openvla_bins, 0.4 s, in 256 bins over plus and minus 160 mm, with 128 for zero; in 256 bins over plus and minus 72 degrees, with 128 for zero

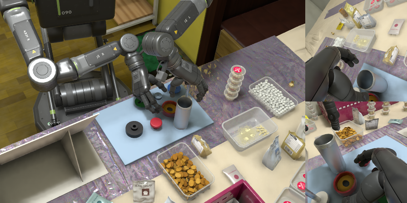R 30 -8 1413, 66 59 46, -22 74 -64, 81, tips 15 -1 124, 24 95 125, 6 95 125, -10 40 66, -21 39 59. L 107 -19 1294, -6 63 77, -100 -10 1, 68, tips 15 -5 125, 23 -89 126, 7 -88 125, -10 -41 66, -21 -39 59. Base. Camera 1139, 6 -64 -77

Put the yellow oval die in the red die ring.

149 146 142 128 128 128 189 128 136 128 128 125 129 128 125 128 128 128 127 128 129 128 127 147 150 128 128 128 153 129 119 128 128 134 128 128 134 128 128 128 128 128 128 127 128 128 128
